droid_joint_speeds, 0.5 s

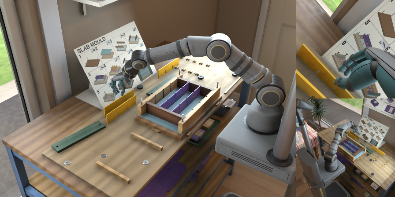R joints -21 46 4 65 -26 37 38, 636 218 90, -1 0 -100, 100 3 -1, 15, tips 13 25 104, 18 53 105, 3 53 105. Torso joints 541. Base. Camera -190 1119 879, 49 -67 -56, -81 -59 -1

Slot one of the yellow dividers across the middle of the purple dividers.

[-0.01, 0.02, -0.01, 0.00, -0.01, -0.01, 0.01, 0.81, 0.000, 0.000, 0.000, 0.000, 0.000, 0.000, 0.000, 0.000, 0.000, 0.000, 0.000, 0.000, 0.000]
